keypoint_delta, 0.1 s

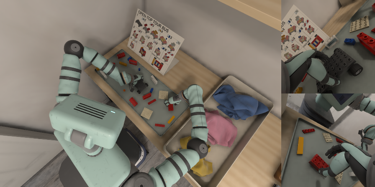R 167 846 273, 0 100 0, -100 0 -4, 41, tips 12 12 104, 20 66 105, 5 66 105. L -56 861 447, 0 100 0, -72 0 -69, 59, tips 14 -2 105, 20 -73 105, 5 -73 105. Base. Camera 897, -4 92 39, 100 4 0

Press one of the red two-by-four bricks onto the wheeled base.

R501508499503499500494499500t500500500i500500500m500500500 L500500500511500511489500490t501482500i499510500m500508499
